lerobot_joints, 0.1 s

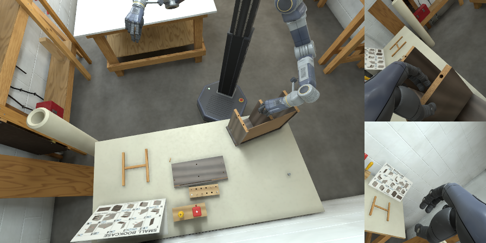R joints -83 -54 124 112 79 -64 -24, 458 -410 1333, 52 0 -85, 82 27 50, 30, tips 15 24 124, 23 69 125, 6 69 126, -10 40 66, -21 39 59. L joints 77 39 -66 80 72 -89 -77, 427 335 1046, 0 0 -100, -40 92 0, 32, tips 16 -24 125, 24 -70 125, 6 -70 125, -10 -41 66, -21 -39 59. Torso joints 821. Base. Camera 1029 186 2031, -33 -24 -91, -43 90 -8
{"right_j1.pos": -82.6, "right_j2.pos": -54.1, "right_j3.pos": 124.0, "right_j4.pos": 111.8, "right_j5.pos": 79.1, "right_j6.pos": -64.1, "right_j7.pos": -24.2, "right_grip.pos": 31, "right_thumb_x.pos": 15.1, "right_thumb_y.pos": 24.5, "right_thumb_z.pos": 124.4, "right_index_x.pos": 23.4, "right_index_y.pos": 69.2, "right_index_z.pos": 125.4, "right_middle_x.pos": 6.2, "right_middle_y.pos": 69.1, "right_middle_z.pos": 125.5, "right_ring_x.pos": -9.9, "right_ring_y.pos": 39.8, "right_ring_z.pos": 65.7, "right_little_x.pos": -21.3, "right_little_y.pos": 38.8, "right_little_z.pos": 59.5, "left_j1.pos": 77.4, "left_j2.pos": 39.1, "left_j3.pos": -66.2, "left_j4.pos": 79.7, "left_j5.pos": 71.9, "left_j6.pos": -88.6, "left_j7.pos": -77.1, "left_grip.pos": 33, "left_thumb_x.pos": 15.6, "left_thumb_y.pos": -23.6, "left_thumb_z.pos": 124.7, "left_index_x.pos": 23.7, "left_index_y.pos": -70.0, "left_index_z.pos": 125.5, "left_middle_x.pos": 6.0, "left_middle_y.pos": -70.3, "left_middle_z.pos": 125.4, "left_ring_x.pos": -9.6, "left_ring_y.pos": -40.7, "left_ring_z.pos": 65.9, "left_little_x.pos": -21.5, "left_little_y.pos": -39.5, "left_little_z.pos": 59.3, "t1.pos": 821.4, "forward.pos": 0.0, "left.pos": 0.0, "turn_left.pos": 0.0}

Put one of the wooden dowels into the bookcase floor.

{"right_j1.pos": -82.7, "right_j2.pos": -54.1, "right_j3.pos": 124.1, "right_j4.pos": 111.7, "right_j5.pos": 79.1, "right_j6.pos": -64.1, "right_j7.pos": -24.1, "right_grip.pos": 31, "right_thumb_x.pos": 15.1, "right_thumb_y.pos": 24.6, "right_thumb_z.pos": 124.4, "right_index_x.pos": 23.4, "right_index_y.pos": 69.2, "right_index_z.pos": 125.3, "right_middle_x.pos": 6.2, "right_middle_y.pos": 69.2, "right_middle_z.pos": 125.5, "right_ring_x.pos": -9.9, "right_ring_y.pos": 39.9, "right_ring_z.pos": 65.8, "right_little_x.pos": -21.1, "right_little_y.pos": 39.0, "right_little_z.pos": 58.6, "left_j1.pos": 77.0, "left_j2.pos": 40.8, "left_j3.pos": -64.7, "left_j4.pos": 82.1, "left_j5.pos": 73.1, "left_j6.pos": -91.0, "left_j7.pos": -74.2, "left_grip.pos": 33, "left_thumb_x.pos": 16.0, "left_thumb_y.pos": -23.1, "left_thumb_z.pos": 124.8, "left_index_x.pos": 23.5, "left_index_y.pos": -70.6, "left_index_z.pos": 125.4, "left_middle_x.pos": 6.0, "left_middle_y.pos": -69.6, "left_middle_z.pos": 124.6, "left_ring_x.pos": -9.7, "left_ring_y.pos": -40.7, "left_ring_z.pos": 66.1, "left_little_x.pos": -21.2, "left_little_y.pos": -39.5, "left_little_z.pos": 59.0, "t1.pos": 821.3, "forward.pos": 0.0, "left.pos": 0.0, "turn_left.pos": 0.0}
